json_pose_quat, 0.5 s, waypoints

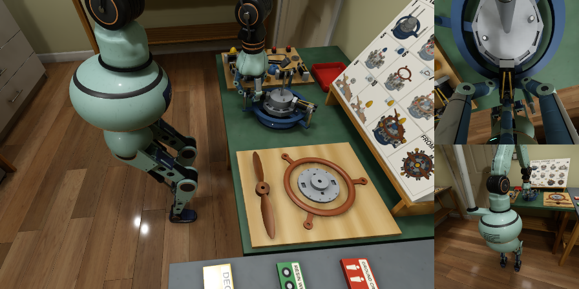R 339 -136 867, 5 0 -100, -77 -64 -4, 23, tips 0 -20 146, 18 11 146, -15 9 145. Base. Camera 194 -765 1342, 3 67 -74, 100 -8 -4
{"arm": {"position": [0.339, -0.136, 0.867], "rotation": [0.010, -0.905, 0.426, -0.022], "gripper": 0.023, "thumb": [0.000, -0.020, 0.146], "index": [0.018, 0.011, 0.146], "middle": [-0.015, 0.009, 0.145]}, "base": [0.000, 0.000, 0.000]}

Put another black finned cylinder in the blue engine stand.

{"arm": {"gripper": 0.034, "thumb": [0.000, -0.025, 0.146], "index": [0.022, 0.013, 0.146], "middle": [-0.020, 0.012, 0.145]}}
